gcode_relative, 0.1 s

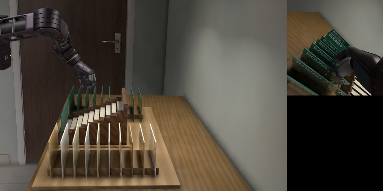R 464 -38 144, 0 0 -100, 100 0 0, 12, tips 12 27 104, 20 52 106, 6 52 105, -8 33 55, -18 33 50. Base. Camera 567 -1555 521, 10 96 -26, 100 -9 4

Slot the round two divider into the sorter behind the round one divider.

G91 G1 X-0.1 Y0.4 Z-1.2
